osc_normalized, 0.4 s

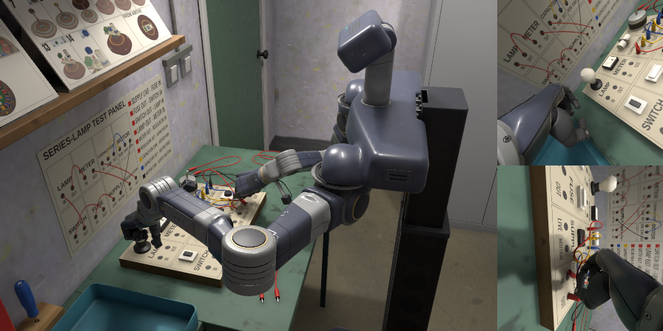R 432 -143 60, 37 -53 -77, 82 57 0, 0, tips 17 42 107, 19 51 108, 7 44 66, -10 41 58, -21 40 53. L 553 264 160, 0 0 -100, -90 43 0, 10, tips 18 -29 106, 18 -65 108, 6 -43 74, -10 -41 66, -22 -39 59. Base. Camera 14 1000 874, 28 -82 -50, -95 -30 -5

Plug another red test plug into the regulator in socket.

[-0.006, 0.017, -0.069, 0.000, 0.000, 0.000, 1.00, 0.000, 0.000, 0.000, 0.000, 0.000, 0.000, 0.000, 0.007, -0.012, 0.001, 0.006, -0.010, -0.003, 0.010, -0.013, 0.000, 0.000, 0.000, 0.000, 0.000, 0.000, 0.80, 0.000, 0.000, 0.000, 0.000, 0.000, 0.000, 0.000, 0.000, 0.000, 0.000, 0.000, 0.000, 0.000, 0.000, 0.000, 0.000, 0.000, 0.000]
